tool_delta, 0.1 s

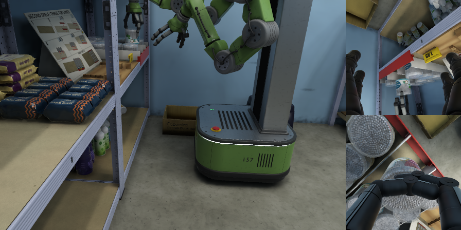R -220 188 1724, 0 100 0, 73 0 -69, 0, tips 18 27 96, 18 -3 118, -18 50 147, -18 -49 147. L -20 207 1406, -43 78 46, -82 -14 -55, 126, tips 18 74 147, 18 -74 147, -18 -74 147, -18 74 147. Base. Camera 817, 1 39 92, 100 -3 0

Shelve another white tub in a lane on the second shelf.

R496495501500500500500t500502505i500492492m500484500r500516500 L500500500500500500500i500500500m500501500r500501500 B500500500
